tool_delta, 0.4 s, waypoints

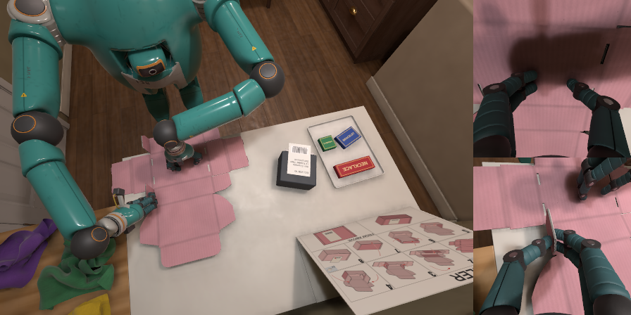R -291 700 122, 15 82 55, 97 -23 8, 0, tips 0 -7 145, 12 7 146, -12 8 147. L -183 732 254, 0 100 -1, 97 0 22, 46, tips 0 32 146, 12 -31 146, -12 -32 147. Base. Camera 751, 0 93 36, 100 0 0

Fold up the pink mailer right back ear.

R514500498500477494500t500520488i500486493m500483492 L502500510502501500503t500503501i500499500m500500501 B500500500
